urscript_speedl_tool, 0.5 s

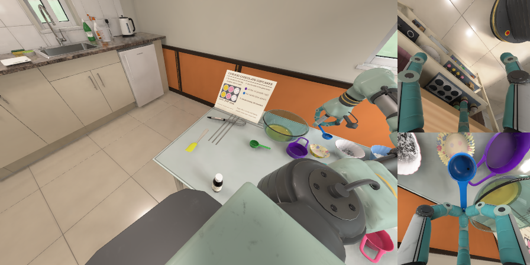R 567 423 489, -1 97 26, -88 -13 46, 3, tips 0 -12 133, 11 6 133, -4 2 132. L -506 407 -446, 0 100 0, 77 0 64, 142, tips 0 82 147, 71 -41 147, -71 -41 147. Base. Head -40 45. Camera 548, 0 70 71, 100 0 0

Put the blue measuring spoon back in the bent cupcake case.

speedl(in_tool([0.031, -0.088, 0.121, 0.06, -0.04, 0.28]), a=5) # right
rq_move(255) # right
set_thumb([0.000, 0.000, 0.000]) # right
set_index([0.000, 0.000, 0.000]) # right
set_middle([0.000, 0.000, 0.000]) # right
speedl(in_tool([0.000, 0.000, 0.000, 0.00, 0.00, 0.00]), a=5) # left
rq_move(0) # left
set_thumb([0.000, 0.000, 0.000]) # left
set_index([0.000, 0.000, 0.000]) # left
set_middle([0.000, 0.000, 0.000]) # left
set_base([0.000, 0.000, 0.000])
set_head([0.00, 0.00])
